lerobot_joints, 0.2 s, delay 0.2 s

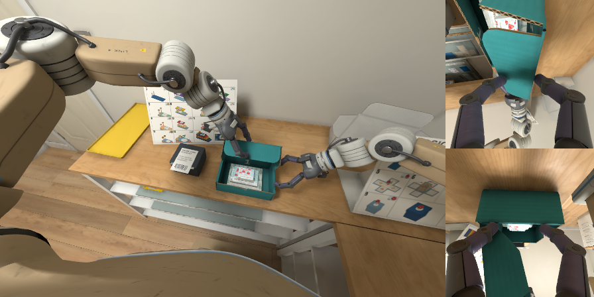R joints 74 41 -88 90 -50 17 -42, 414 -127 82, -1 68 -73, -100 0 1, 65, tips 0 -42 146, 0 39 147. L joints 104 20 -103 97 -45 11 -8, 426 2 199, 10 -56 -82, 99 1 12, 43, tips 0 31 146, 0 -29 146. Torso joints 509. Base. Head 12 50. Camera 93 16 574, 63 13 -77, 21 -98 0
{"right_j1.pos": 73.7, "right_j2.pos": 41.4, "right_j3.pos": -87.6, "right_j4.pos": 89.7, "right_j5.pos": -49.5, "right_j6.pos": 17.1, "right_j7.pos": -41.8, "right_grip.pos": 51, "right_thumb_x.pos": 0.0, "right_thumb_y.pos": -42.0, "right_thumb_z.pos": 145.9, "right_index_x.pos": 0.0, "right_index_y.pos": 39.4, "right_index_z.pos": 146.6, "left_j1.pos": 104.1, "left_j2.pos": 19.6, "left_j3.pos": -103.4, "left_j4.pos": 96.7, "left_j5.pos": -44.5, "left_j6.pos": 10.8, "left_j7.pos": -8.2, "left_grip.pos": 34, "left_thumb_x.pos": 0.0, "left_thumb_y.pos": 30.6, "left_thumb_z.pos": 146.2, "left_index_x.pos": 0.0, "left_index_y.pos": -28.5, "left_index_z.pos": 146.4, "t1.pos": 508.6, "forward.pos": 0.0, "left.pos": 0.0, "turn_left.pos": 0.0, "pan.pos": 11.9, "tilt.pos": 50.1}

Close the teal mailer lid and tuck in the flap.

{"right_j1.pos": 73.0, "right_j2.pos": 41.0, "right_j3.pos": -88.2, "right_j4.pos": 89.4, "right_j5.pos": -49.1, "right_j6.pos": 15.8, "right_j7.pos": -42.2, "right_grip.pos": 54, "right_thumb_x.pos": 0.0, "right_thumb_y.pos": -45.0, "right_thumb_z.pos": 146.3, "right_index_x.pos": 0.0, "right_index_y.pos": 38.9, "right_index_z.pos": 148.2, "left_j1.pos": 99.4, "left_j2.pos": 15.9, "left_j3.pos": -107.1, "left_j4.pos": 103.4, "left_j5.pos": -45.4, "left_j6.pos": -3.8, "left_j7.pos": -5.2, "left_grip.pos": 22, "left_thumb_x.pos": 0.0, "left_thumb_y.pos": 24.5, "left_thumb_z.pos": 145.2, "left_index_x.pos": 0.0, "left_index_y.pos": -20.6, "left_index_z.pos": 144.9, "t1.pos": 507.9, "forward.pos": 0.0, "left.pos": 0.0, "turn_left.pos": 0.0, "pan.pos": 11.9, "tilt.pos": 50.1}
